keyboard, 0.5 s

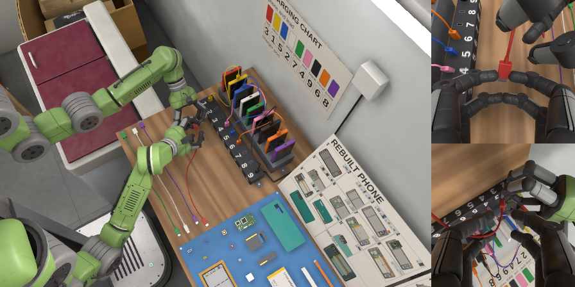R -88 1015 515, 41 61 68, -37 -57 73, 24, tips 18 -20 146, 18 20 147, -18 20 147, -18 -20 147. L -93 1081 564, 31 78 -54, -87 0 -49, 12, tips 18 14 131, 18 -14 131, -18 -6 130, -18 6 130. Base. Camera 1172, -1 91 42, 100 2 0

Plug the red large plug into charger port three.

R> d14 f22 w23 e2 l1 L> x12
